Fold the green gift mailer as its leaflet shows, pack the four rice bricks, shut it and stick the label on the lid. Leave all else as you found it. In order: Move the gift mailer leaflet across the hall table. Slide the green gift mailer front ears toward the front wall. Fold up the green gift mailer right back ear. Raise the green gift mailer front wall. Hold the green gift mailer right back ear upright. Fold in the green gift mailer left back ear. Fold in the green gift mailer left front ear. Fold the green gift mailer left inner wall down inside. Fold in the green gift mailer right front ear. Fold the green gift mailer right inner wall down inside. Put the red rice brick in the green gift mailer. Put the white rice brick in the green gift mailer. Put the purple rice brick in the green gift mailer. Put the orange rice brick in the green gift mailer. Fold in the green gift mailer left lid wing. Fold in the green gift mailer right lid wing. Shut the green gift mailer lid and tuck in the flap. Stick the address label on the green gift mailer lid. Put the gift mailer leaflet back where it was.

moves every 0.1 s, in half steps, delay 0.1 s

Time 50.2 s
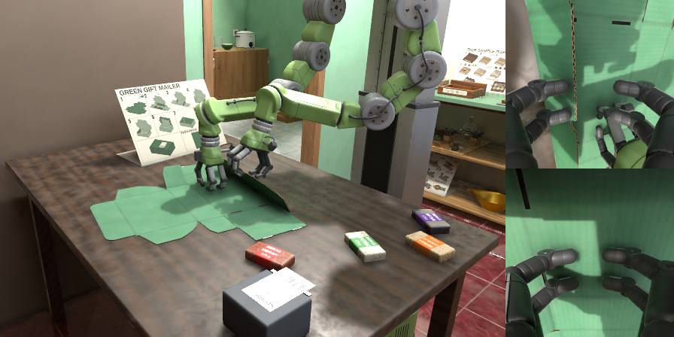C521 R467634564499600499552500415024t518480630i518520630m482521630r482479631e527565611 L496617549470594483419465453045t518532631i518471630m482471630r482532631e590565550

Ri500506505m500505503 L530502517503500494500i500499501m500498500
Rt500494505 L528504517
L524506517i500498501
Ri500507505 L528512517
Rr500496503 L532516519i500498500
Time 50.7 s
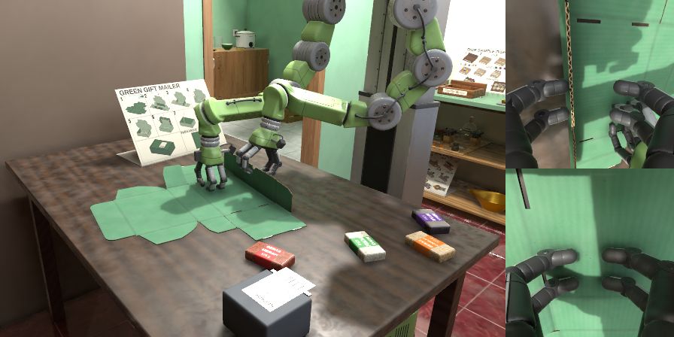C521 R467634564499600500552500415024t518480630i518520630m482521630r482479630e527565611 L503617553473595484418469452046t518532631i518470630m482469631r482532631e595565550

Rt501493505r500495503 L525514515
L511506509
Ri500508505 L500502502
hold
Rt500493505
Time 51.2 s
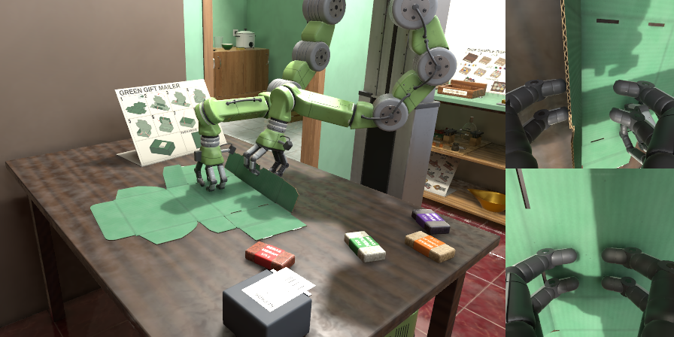C521 R467634564499600500552500415025t519479630i518520630m482521630r482479630e527565611 L508619556473595484418469452048t518532631i518468631m482469631r482532631e599566550

hold
Ri500509506 L498502500
L496504502
Rt500492505r500495503
Rm500506504
Ri500510506 L498500500
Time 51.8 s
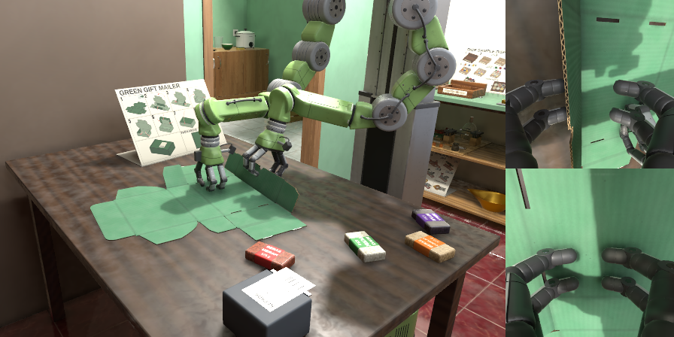C521 R467634564499600500552500415025t519479630i518520630m482521630r482479630e527565611 L507620556473595484418469452048t518532631i518468631m482469631r482532631e599566550

hold
R511524511t500497502i500503502m500501501r500499501 L498494500
R506504517t500503499i500495499m500494498r500506498 L502470502
R501482526500508498500t500507497i500489495m500488495r500512495 L496452498502500496500
R495466534500530500500t500509496i500486494m500486494r500514494 L471452485507500487500
R488456535500554502500t500498501i500503501m500503502r500496502 L443468468515500475500
R483466545500580500500i500508504 L420488454517500468500
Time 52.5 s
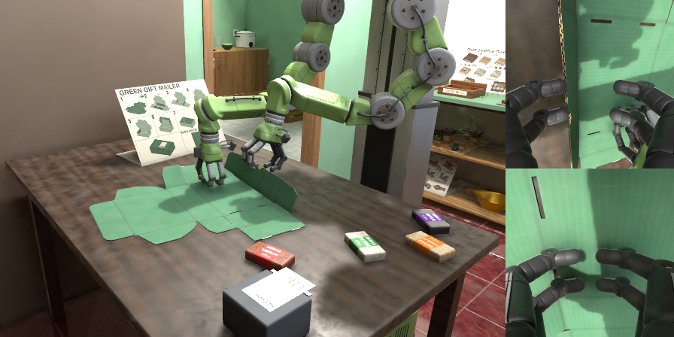C521 R466631568500600500545500411011t519485628i518512627m482512627r482488627e529566614 L505613555477596487417473451048t518532631i518468631m482468631r482532631e595564550

R486480535500570500500r500490504 L434500459515500473500
R492492517500536498500t500498501 L468502479
Rm500502500
R504496500500500500500
hold
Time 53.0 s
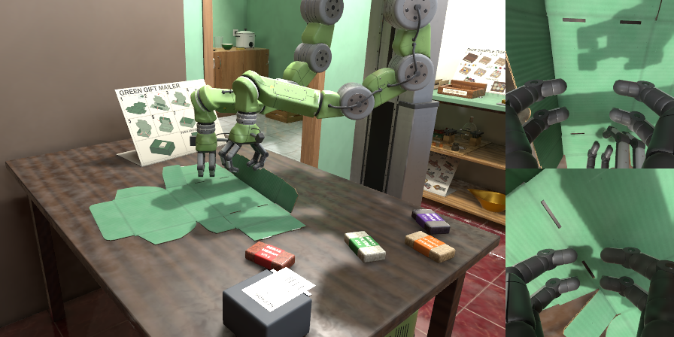C521 R463627574500600500504500400023t519480631i518519631m482519631r482480630e529565616 L493612547494600496414493450048t518532631i518468631m482468631r482532631e575557549

hold
hold
R495496510500520500500 L481508490503500494500
R492488519500542500500 L468520481507502489500
R487484531500566500500 L470548481507502489500
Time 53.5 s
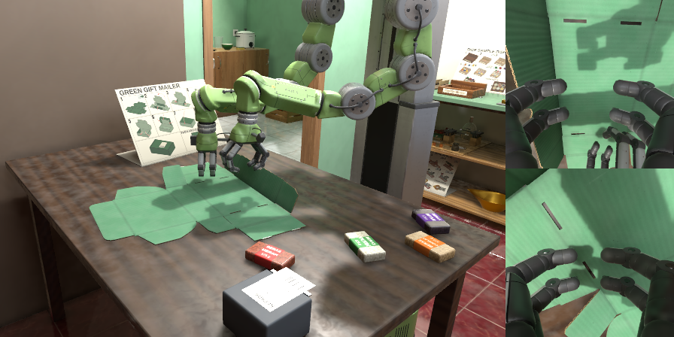C521 R463626575500600500500500400023t519480631i518519631m482520631r482480630e529565616 L493612547494600497414493450048t518532631i518468631m482468631r482532631e573557549

R484484537500584498500 L483574490
R484484539496598496500 L496582498500500498500
R484486535495606493500 L502572500
R489492529491610489500 L504556500
R490496521487610487500 L502544500
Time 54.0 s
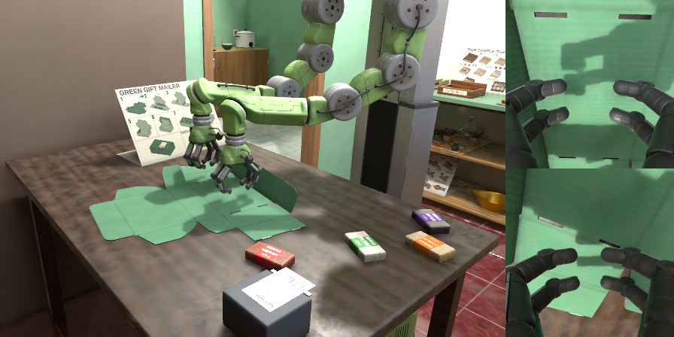C521 R459622583502600497431499427023t519480631i518519631m482520630r482480630e527563620 L488629544501600500413501450048t518532631i518468631m482468631r482532631e564558547

R490500517486610482500 L502538500
R490502515484610478500 L502534500
R487506509481606468500e474490518 L506530501
R483514504478600458500e462488518
R476518500475594451500e454484521 Li500501502m500501502
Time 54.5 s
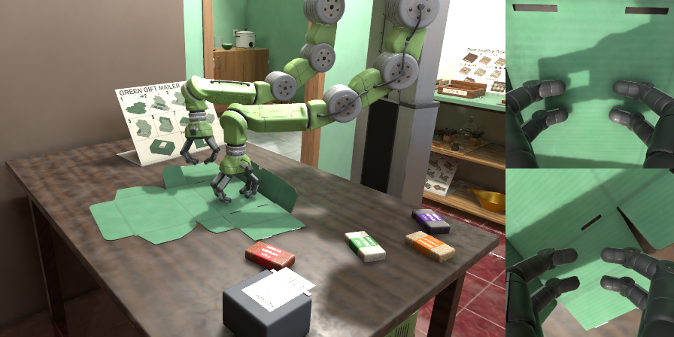C521 R457622587510597478402513514023t519480631i518520631m482520631r482480630e524560625 L488635544499600500413499450048t518531630i518467629m482468629r482531629e563559547

R478518498473590451500e461486524 Li500501503m500501503r500501502
R482516496474580455500e473492525 Li500502503
R484512496478564464500 Li500502504r500502503
R479510490484544476500 Lm500502504r500503503
R469506485491526487500 Lt500501502
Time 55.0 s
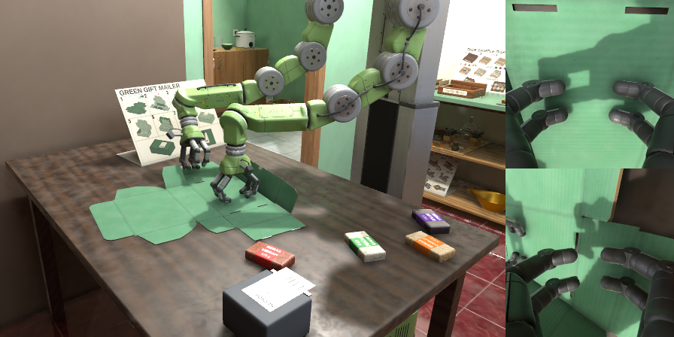C521 R452626586519581445452557567023t519480631i518520631m482520631r482480630e513556630 L488635544499600500413499450048t518531630i518467629m482467629r482531629e563559547

R462502478497512494500 Lt500501502i500502504r500503503
R458500478 Lt500501502i500502504m500501504
R458502476 Lr500503503
R460502478
R473502485
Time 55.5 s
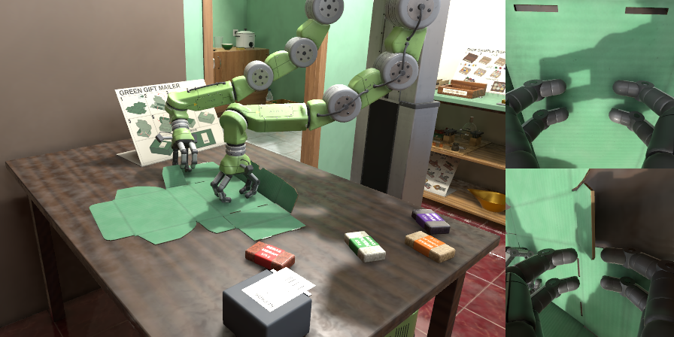C521 R444626581518579441460561569023t519480631i518520631m482520630r482480630e503551628 L488634544500600500413500450048t518531631i518468630m482468630r482531630e563559547

R487500493 Lr500504503
Lt500502501
Li500503504
hold
Lt500502501
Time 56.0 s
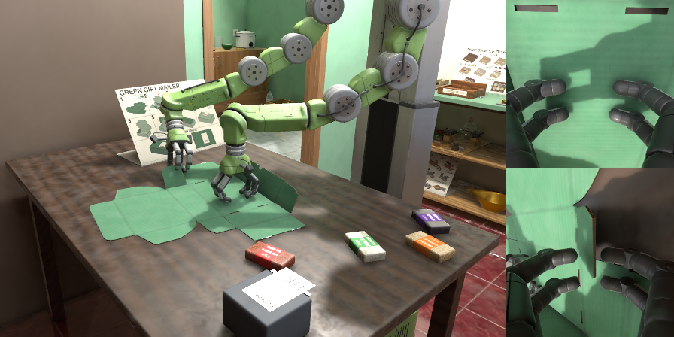C521 R440626579518579441460560569023t519480631i518520631m482520630r482480630e499548627 L488634544500600500413500450048t518531631i518468630m482468630r482531630e563559547

R496504498 Lr500504503
R496506498
Lr500505503
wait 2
R498502496t500505500i500496500m500496500r500504500
R499500492t500506500i500495500m500495500r500505500
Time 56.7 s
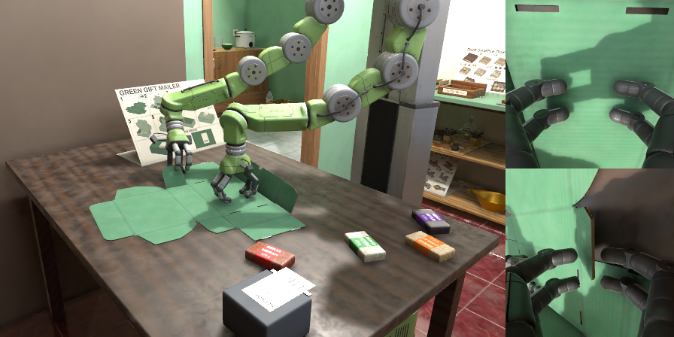C521 R440627579518579441460560569023t519480631i518519631m482520630r482480630e499548627 L488634544500600500413500450048t518532631i518468630m482469630r482531630e563559547

Ri500495500m500495500 Li500502504
Rt500503500i500495500m500495500r500505500
Rt500502500i500495500m500495500r500505500 Li500501503m500499503
Rt500502500i500495500m500495500r500505500 Lr500505503
Rt500503500i500495500m500495500r500505500
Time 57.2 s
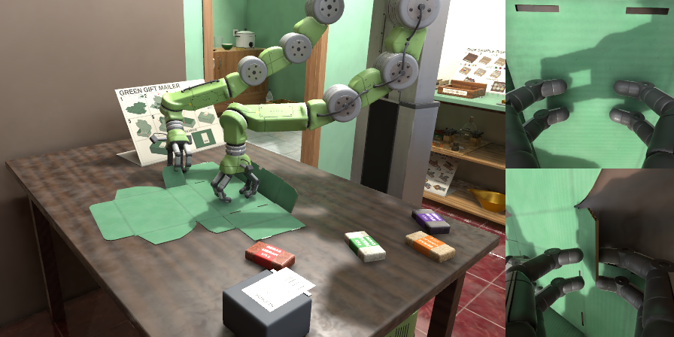C521 R440626578518579441460560569010t519486631i518513631m482513631r482486631e499548626 L488634544500600500413500450048t518532631i518468630m482469630r482531630e563559547

R500502496504500502500t500504500i500495500m500495500r500505500
R505494488515500510500t500504500i500495500m500495500r500505500
R510486479528500517500t500504500i500495500m500495500r500505500 Lr500506503
R513482471536502522500t500500499i500499499m500499499r500501499
R515482469538502524500t500506495i500489492m500490493r500510493
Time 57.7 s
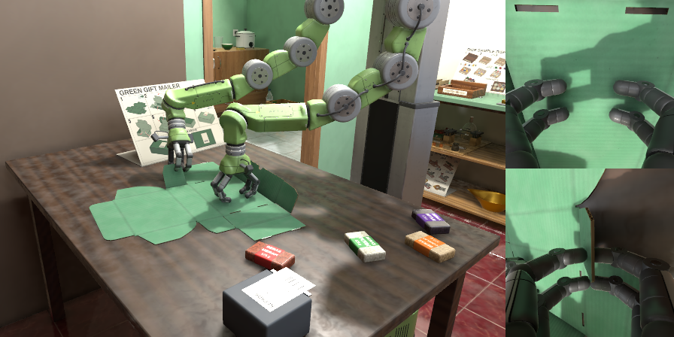C521 R442624576511587452456547576000t519491631i518507632m482507631r482493631e509552623 L488634544500600500413500451048t518532631i518468630m482468630r482531630e563559547

R515486471540500524500t500512490i500480484m500481485r500519485 Lt500501502
R515490473540500524500t500516488i500475479m500476480r500524480
R519490476538502524500 Lt500500502
R524492478534506522500t500517488i500475480m500475480r500525480 Lm500499503
R532494485523512512500m500476482r500524482 Lr500507503
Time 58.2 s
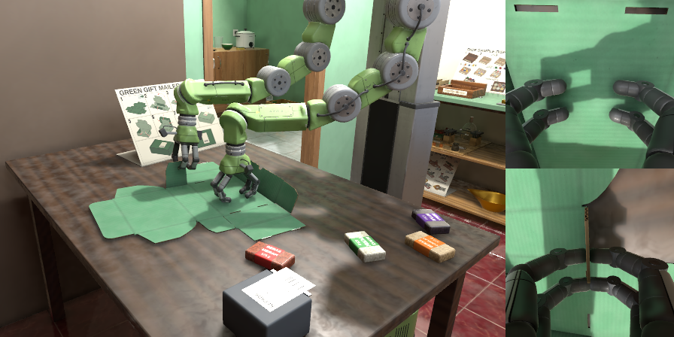C521 R445622571492598481451513586000t519492630i518506630m482505629r482495629e519555617 L488634544500600500413500451048t518531631i518468630m482468630r482531630e563559547

R539496492508520505500i500474479e538518500
R547502495498528498500i500473478e539520510 Lt500501501
R549506495494534495500
R543510490492536495500
R535514487492536497500t499517486i500472476m500476481
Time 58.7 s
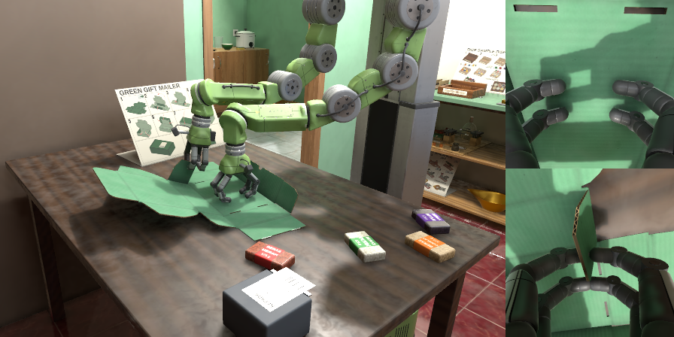C521 R454621569484598491467503594000t519492631i518508632m482505629r482495629e529559616 L487634544500600500413500451048t518531631i518467630m482468630r482531630e563559547

R530516485490534499500 Li500503503r500507503
R526516484490532499500
R521516486488528499500
R521518486488524501500
R525522492487520505500 Lr500507503
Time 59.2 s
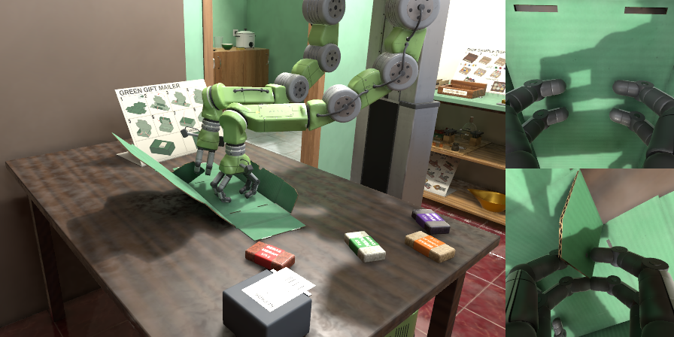C521 R460623566480597490495509599002t518490633i518508632m482505629r482495629e534561618 L488634544500600500413500451048t518531631i518467630m482468630r482532630e563559547

R526526499487514509500t501519483
R528530505487508511500
R527534509489502511500 Li500503503
R521536508493500509500i500474479 Lt500500501r500507503
R515538508493500505500
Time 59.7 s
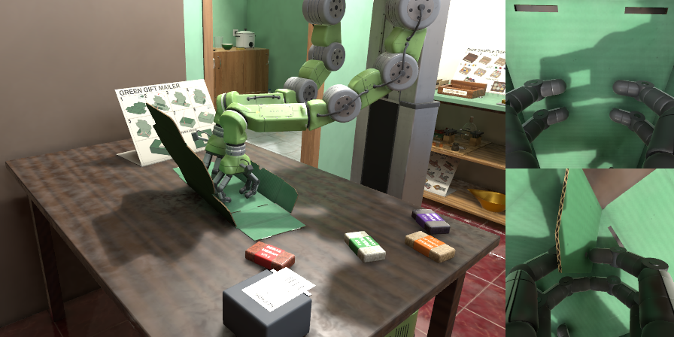C521 R465629567470594483503519598000t520490632i518506630m482505629r482495629e545566625 L488634544500600500413500451048t518532631i518468630m482468630r482532631e563559547

R510538503 Lr500507503
R508538503498500500500t498519485i500475482
R502530498
hold
R502528498498500496500 Lt500499501
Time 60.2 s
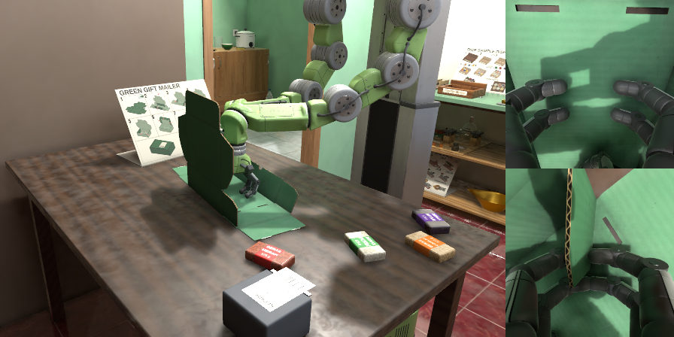C521 R467632568466592482503520598000t519491631i518506629m482504629r482495629e547567626 L488634544499600500413499451047t518532631i518469630m482469631r482533631e563559547

hold
L504526498t500500502i500500504m500496504
L506504497500498498500r500506503
L511482489502494498500
L524472464504474500500i500498502m500496502r500503502
L532470443506452501500t500500499i500499499m500500499r500497499
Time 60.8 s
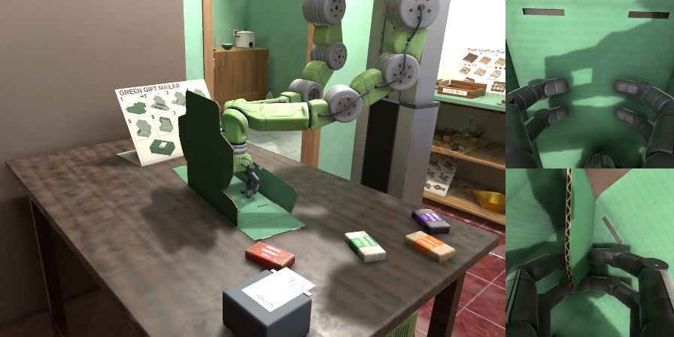C521 R467632568466593482504520598000t518491631i518506628m482504629r482495629e547567626 L489632543500600501415500448047t518532633i518469634m482466634r482538634e567559546

L543484430506438501500t500501498i500499497m500501497r500495498
L546492426506436501500m500502497r500495497
L548500420508442501500
L547500412510454501500r500498499
L541504408510486505500r500499500
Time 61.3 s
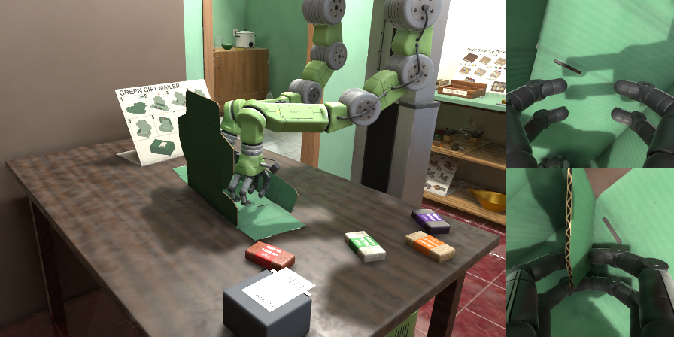C521 R467632568466593483504520598000t518491631i518506628m482504629r482495629e547567626 L500628527497600505447503415048t518533631i518468631m482468631r482533631e576561542

L533506407507522511500
L525508414505548513500
L514506425503560512500
L503506430503564512500
L493508433501560510500
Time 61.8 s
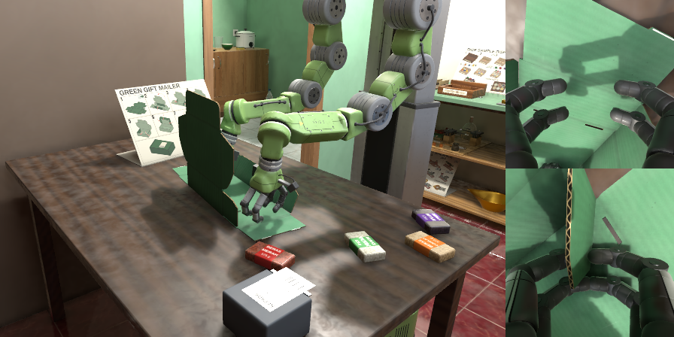C521 R467632568466593483504520598000t518491631i518506628m482504629r482495629e547567626 L508629504490598515428503431049t518533631i518468631m482468631r482533631e579562533

L466506440501540508500
L442504456500518504500
L433500485
L444502516
L478500536498500500500
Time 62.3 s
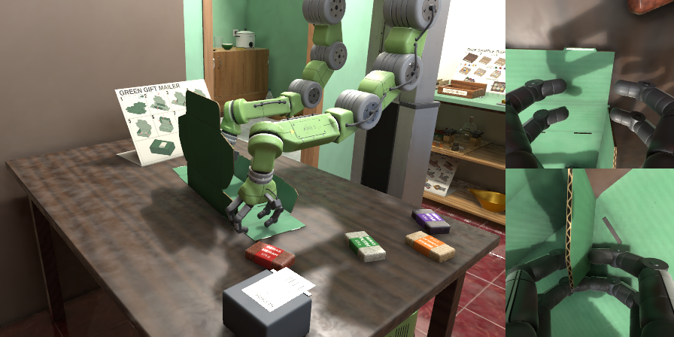C521 R467632568466593483504520598000t518491631i518506628m482505629r482495629e547567626 L499630493490598519413500450049t518533631i518468631m482468631r482533631e568558524

L516498544498500500500
L541498548494500497500
L545498551488500495500
L536498558485500490500
L526498565481500488500
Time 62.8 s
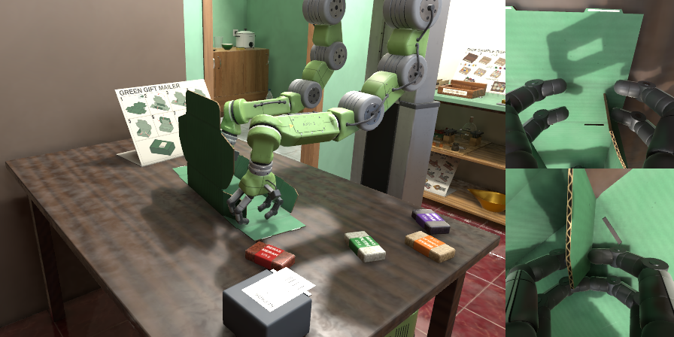C521 R467632568466593483504520598000t518491631i518506628m482504629r482495629e547567626 L502629504491599514413499450049t518533631i518468631m482468631r482534631e575561532

L511498569483500488500r500498500
L497500568487500491500
L482500562493500493500
L477502552496502496500
R502526498 L490502515r500498499
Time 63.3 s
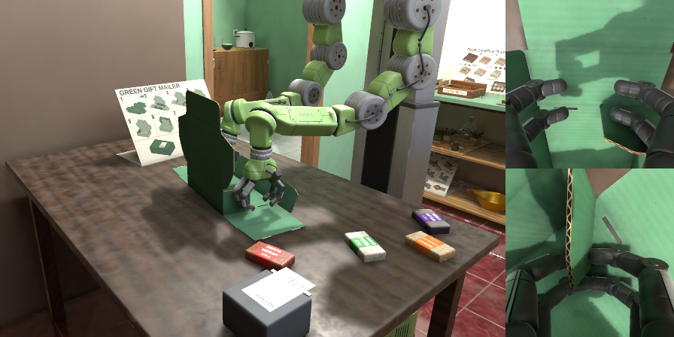C521 R467632568466593483504520598000t518491631i518506628m482504629r482495629e547567626 L505628521499600500414499450049t518533631i518468631m482468631r482533631e579562541

L508502477502500500500
L517502451506500503500
L514502445508500505500
L522504442r500501500
L534504441
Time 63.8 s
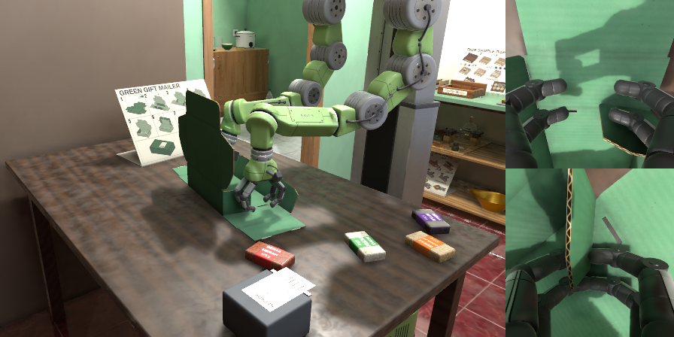C521 R467632568466593483504520598000t518491631i518506628m482504629r482495629e547567626 L506628516498600503413500450049t518533631i518468631m482468631r482531631e579562540

L558504442496500496500
L573502449492500495500r500501501
L582504482
L579504518496500498500
L556508544
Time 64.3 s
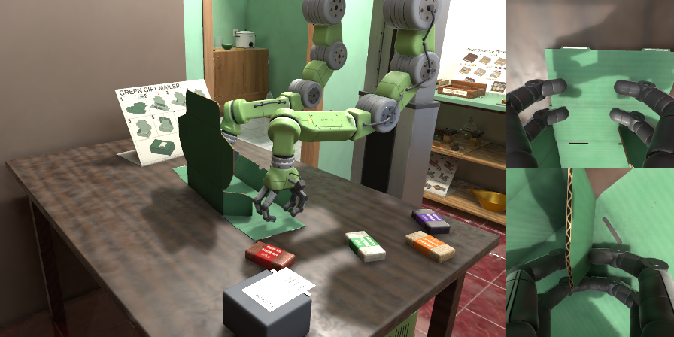C521 R467632568466593483504520598000t518491631i518506628m482504629r482495629e547567626 L521629504499600501413499450049t518533631i518468631m482468631r482532631e589564540

L529512555
L499514546
L477508530
L455496504
L445486486
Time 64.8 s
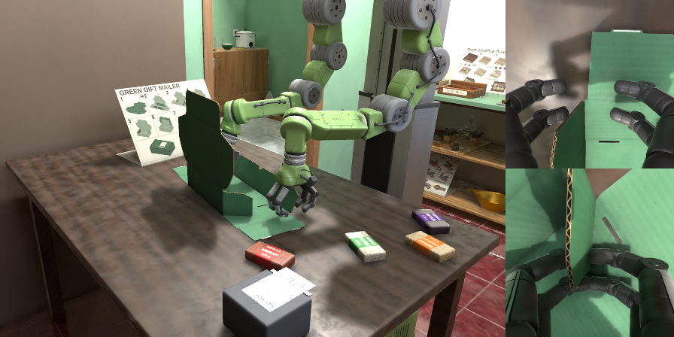C521 R467632568466593482504520598000t518491631i518506629m482504629r482495629e547567626 L527631515499600499413499450049t518533631i518468631m482468631r482532631e598565546

L437484486
L434486497
L436490514
L441494524
L453498525
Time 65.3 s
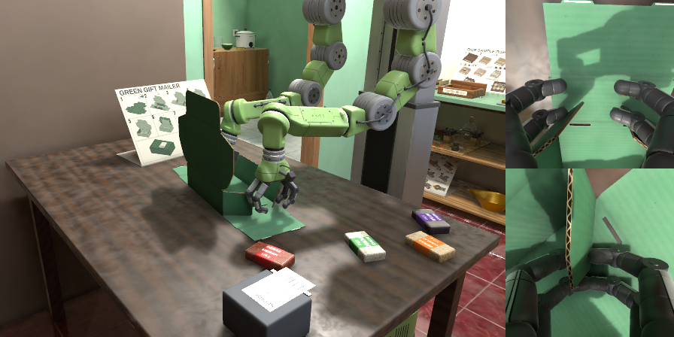C521 R467632567466593483504520598000t518491631i518506629m482504629r482495629e547567626 L511627515500600500413500450049t518533631i518468631m482467631r482532631e582562541

L463498524m500502500
L473500525
L477502528
L478504536
L478504542
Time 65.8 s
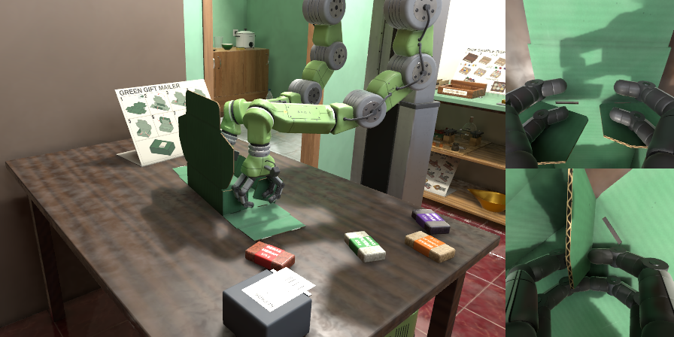C521 R467632567466593483504520598000t518491631i518506629m482504629r482495629e547567626 L504627521500600500413500450049t518533631i518468631m482468631r482532631e578561541

L485504531r500500499
L493502513
hold
hold
L502502476m500499500
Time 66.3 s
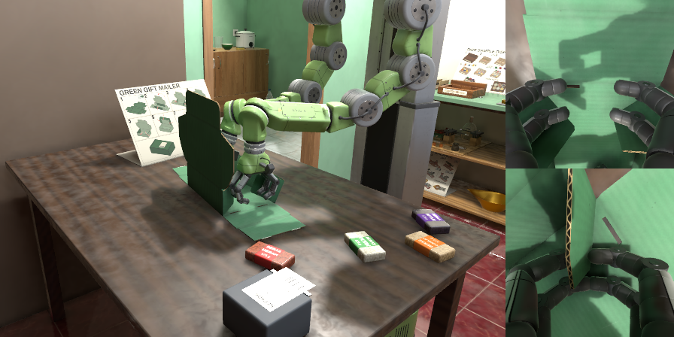C521 R467632567466593483504520598000t518491631i518506629m482504629r482495629e547567626 L501627527500600500413500450049t518533631i518468631m482469631r482532631e576561543

L509502453
L514502439502492500500r500501501
L520502440504480500500
L528500441506458501500
L536500443510436501500
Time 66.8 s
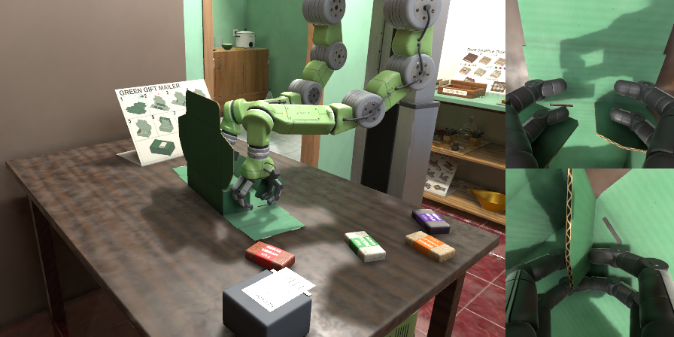C521 R467632567466593483504520598000t518491631i518506628m482504629r482495629e547567626 L505627515499600502419500442049t518533631i518468631m482468631r482533631e578561539

L538500445512420499500e522502484
L536502445514414497500e520500484
L529504449515412495500e512498481
L523506452515410493500
L517508455517410494500
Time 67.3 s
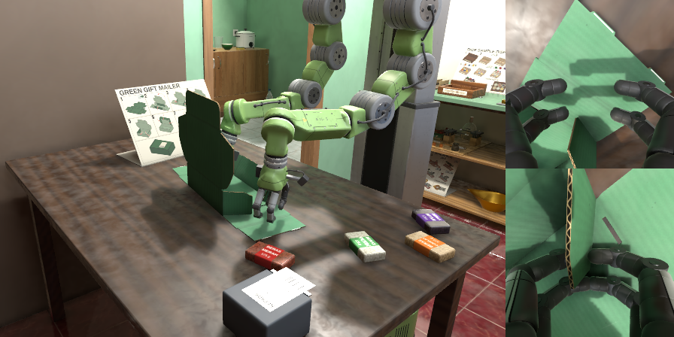C521 R467632567466593483504520598000t518491631i518506629m482504629r482495629e547567626 L513627503495599511469509405049t518533631i518468631m482468631r482533631e582561535

L512506459517412494500
L510508465515420493500
L507510471511434493500
L504526482507458495500
L499536494504480498500
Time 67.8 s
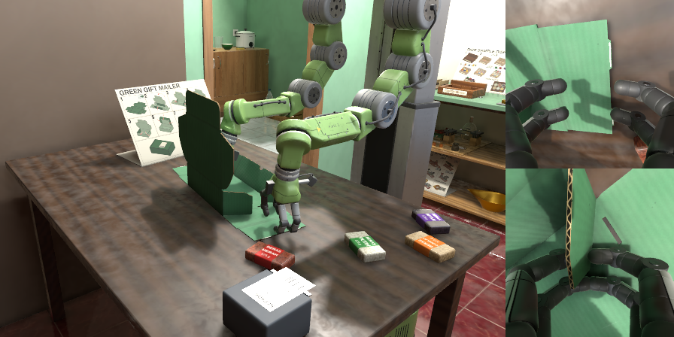C521 R467632567466593483504520598000t518491631i518506629m482504629r482495629e547567626 L517629494489598519540522411049t518533631i518468631m482468631r482533631e582559530

L498530502
L496512502500498500500
L493504513
L488502523
L488492519t500500501
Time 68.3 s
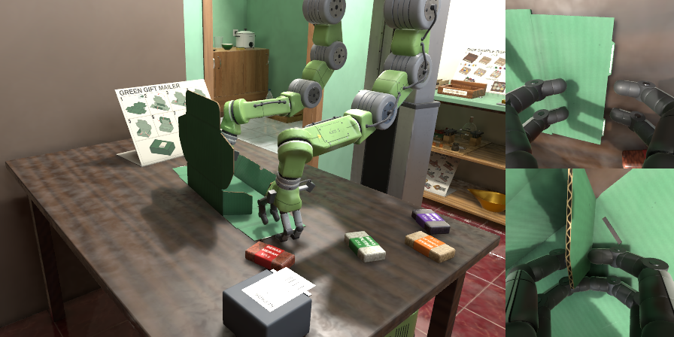C521 R467632567466593483504520598000t518491631i518506629m482504629r482495629e547567626 L517633494488597519549523416049t518533631i518468631m482468631r482532631e582560530

L493482509
L493470509r500498500
L491462513t500497499
L486454519t500496499r500497499
L483450526t500494498r500495499
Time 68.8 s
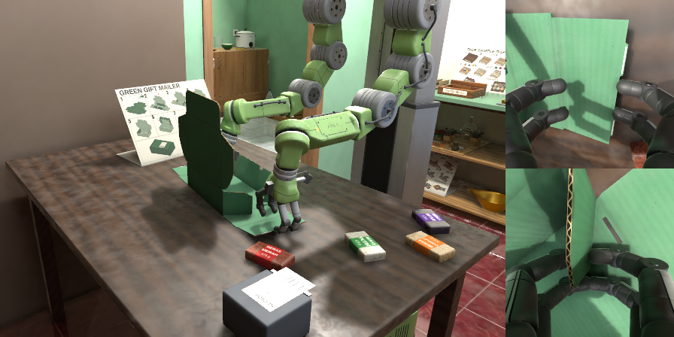C521 R466632567466593483504520598000t518491631i518506629m482505629r482495629e547567626 L515627497488597519549522416052t518536633i518468631m482468631r482535632e582558531

L478452536
L473460546t500494498r500495499
L469470551t500494499r500495499
L466480555
L466494557
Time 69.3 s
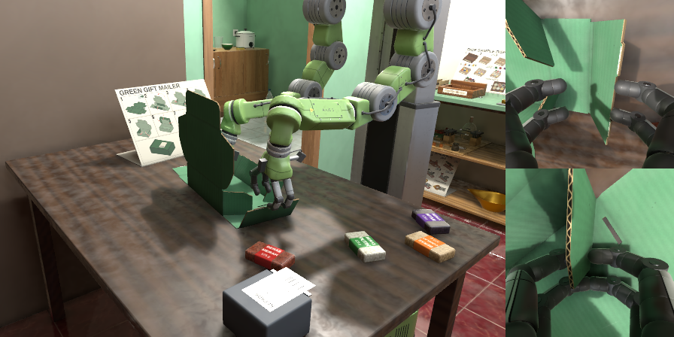C521 R466632567466593483504520598000t518491631i518506629m482504629r482495629e547567626 L510616505488598519549522416048t518532631i518468631m482468631r482532630e582555534

L468506555
L478516534r500501501
L493518509t499500500
L508522483r500503501
L518528466t500501501
